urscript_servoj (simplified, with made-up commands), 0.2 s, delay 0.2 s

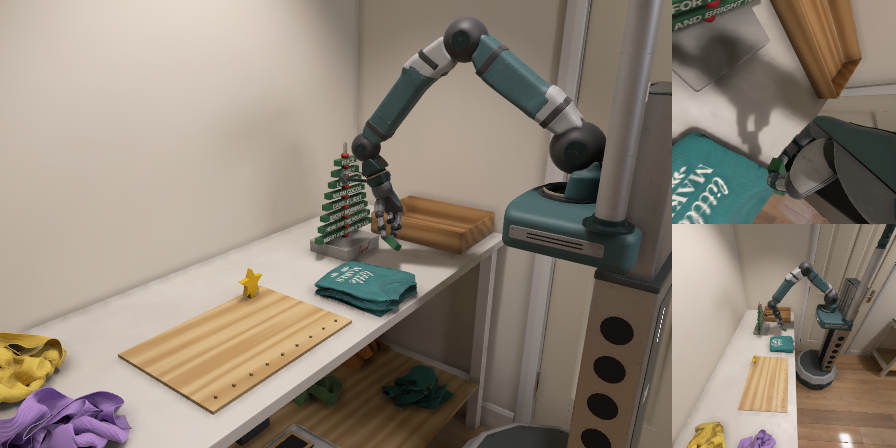R joints -12 44 100 61 101, 465 115 865, -35 53 -77, -23 -85 -48, 7, tips 15 31 124, 16 60 125, 7 45 63. Torso joints 647. Base. Camera -277 1249 1371, 59 -73 -33, -78 -63 0
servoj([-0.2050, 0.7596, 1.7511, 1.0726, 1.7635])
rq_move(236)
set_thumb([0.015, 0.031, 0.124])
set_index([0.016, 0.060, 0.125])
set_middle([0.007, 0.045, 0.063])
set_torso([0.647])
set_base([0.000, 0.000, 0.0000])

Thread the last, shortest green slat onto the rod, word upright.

servoj([-0.0529, 0.9096, 1.6541, 1.2438, 2.1708])
rq_move(255)
set_thumb([0.016, 0.041, 0.121])
set_index([0.017, 0.051, 0.122])
set_base([0.000, 0.000, -0.0002])
